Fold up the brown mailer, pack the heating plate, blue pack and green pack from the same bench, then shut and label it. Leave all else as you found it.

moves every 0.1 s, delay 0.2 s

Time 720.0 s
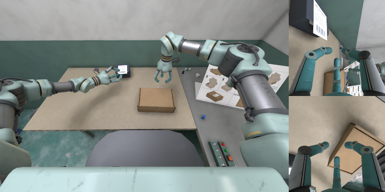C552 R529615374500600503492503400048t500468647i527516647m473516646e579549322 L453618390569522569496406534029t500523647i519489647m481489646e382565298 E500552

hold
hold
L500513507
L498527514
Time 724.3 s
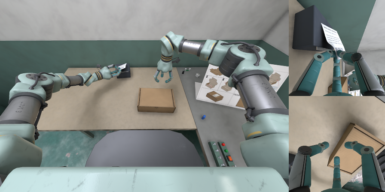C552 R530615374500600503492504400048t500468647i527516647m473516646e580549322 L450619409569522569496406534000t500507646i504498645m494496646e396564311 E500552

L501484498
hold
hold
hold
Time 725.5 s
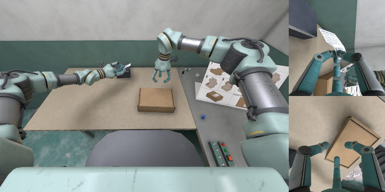C552 R525610369500600502495502400048t500468647i527516647m473516646e579545323 L466610394572522566497406534000t500507646i504498645m494496646e386566303 E500552

L522497478501502500500
L520496479501502500500t500474481i469518469
L522497478501502500500
L528497473500502500500
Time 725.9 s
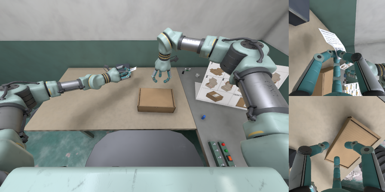C552 R525610369500600501495501400048t500468647i527516647m473516646e579545322 L474610385573522565498406534000t500507646i504498645m494496646e385569301 E500552

L535498466500503500500
L539498462
L539499460500503501500
L540499460
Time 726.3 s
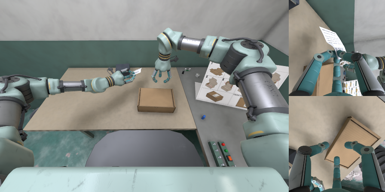C552 R525610369500600501495501400048t500468647i527516647m473516646e579545322 L486610374575522563499406534000t500507646i504498645m494496646e388563305 E500552

L540499460500503500500
L541499460500503500500i469519468
L540498460500503500500e527501517
L540498460500503500500
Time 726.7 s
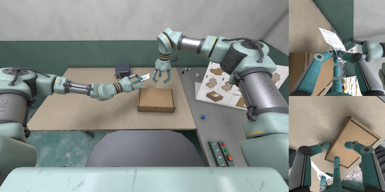C552 R525610369500600501495501400047t500468647i527516647m474516646e579545322 L499610361577522560500406534000t500507646i504498644m494496646e395561310 E500552

Rm493500501 L544495460
L542498461500503500500t500478485i477517477m533515471
R500499499 L538499463500503500500t500485492i488515487m530509479
L525499474t500486492
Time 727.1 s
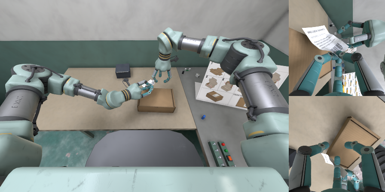C552 R525610369500600501495501400048t500468647i527516647m473516646e579545322 L512609349578522558501406534000t500504644i493495640m488503646e406563316 E500552

Rm501500500
Lm531508478
hold
Li490517487
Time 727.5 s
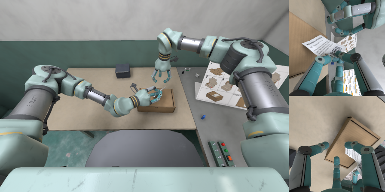C552 R525610369500600501495501400048t500468647i527516647m472516647e578545322 L520610341579522557502406534000t500503644i493494640m488503646e411566318 E500552

hold
hold
hold
R499498499
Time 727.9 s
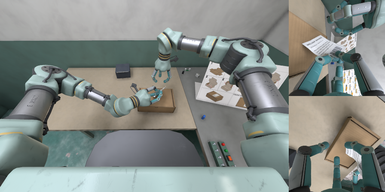C552 R525610369500600501495501400048t500468647i527516647m473516646e579545322 L520610341579522556502406534000t500503644i493495640m488503646e411566318 E500552

Lt500487493
hold
hold
L500498499i489518486m532509477
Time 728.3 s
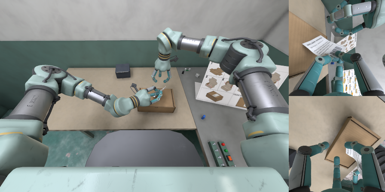C552 R525610369500600501495501400048t500468647i527516647m473516646e578545323 L520610341579522556502406534001t500504645i493495640m488503646e411566318 E500552

L500495499
L499491499501501500500
L499489499505504503500
R500499498 L499490499509508506500e500476503
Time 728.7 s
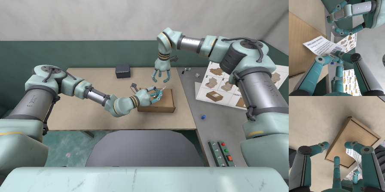C552 R525610369500600501495501400048t500468647i527516647m473516646e578545322 L519609341580522556502406534001t500504645i493495640m488504646e411565318 E500552

L500493499512511508500e500475503
L500497499513512509500
L500500499513512509500
L500501499513512509500
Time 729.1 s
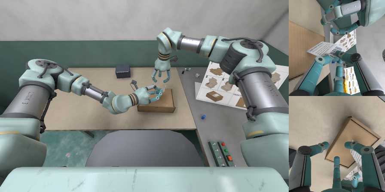C552 R525610369500600501495501400048t500468647i527516647m473516646e578545323 L519606341583522551511403524001t500504645i493495640m488504646e410557319 E500552

L500503499513512510500
Re497501501 L500504499513512510500i489519486m533509476e500492500
L500505498513511509500e497497499
L499505498513511509500e497499499
